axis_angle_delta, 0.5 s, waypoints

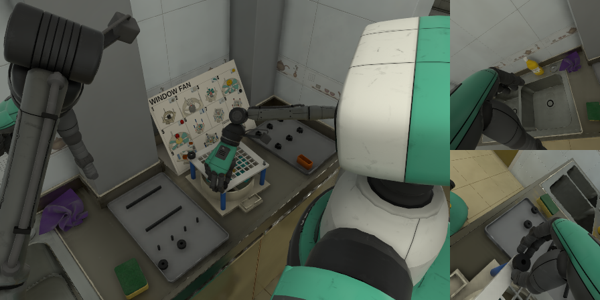R 403 -256 910, 1 1 -100, 5 100 1, 25, tips 16 26 125, 23 66 125, 7 66 125, -10 40 66, -22 39 60. L 423 172 1387, 0 0 -100, -100 0 0, 96, tips 15 12 123, 21 -106 124, 4 -106 125, -13 -107 122, -28 -104 102. Base. Camera 59 357 1719, 35 -64 -69, -87 -49 1

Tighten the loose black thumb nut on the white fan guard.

right position: 0.1 0.0 0.1; rotation: -0.09 -0.05 0.99 2.8; gripper: 0.8; thumb: -0.1 0.4 -0.1; index: 0.0 -0.3 0.0; middle: -0.1 -0.3 0.0; ring: 0.0 0.0 0.0; little: 0.1 0.0 0.0
left position: 0.0 0.0 0.0; rotation: -0.69 0.67 -0.27 0.1
base: 0.0 0.0 0.0
